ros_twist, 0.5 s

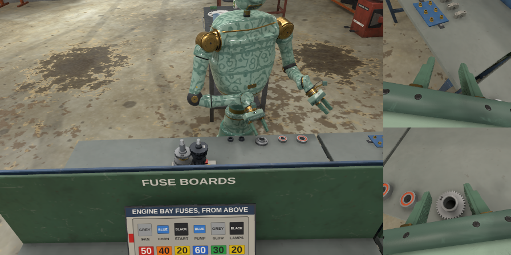R 389 -73 77, 82 5 -57, 4 -100 -3, 60. L 429 334 127, 74 36 -57, 45 -89 2, 45. Base. Camera 1382 -816 1018, -76 26 -60, 36 93 -5

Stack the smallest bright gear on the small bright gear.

right_twist: {linear: {x: -0.001, y: 0.000, z: 0.000}, angular: {x: 0.00, y: 0.00, z: 0.00}}
right_gripper: {position: 0.060}
left_twist: {linear: {x: 0.000, y: 0.000, z: 0.000}, angular: {x: 0.00, y: 0.00, z: 0.00}}
left_gripper: {position: 0.045}
cmd_vel: {linear: {x: -0.009, y: 0.000}, angular: {z: 0.044}}
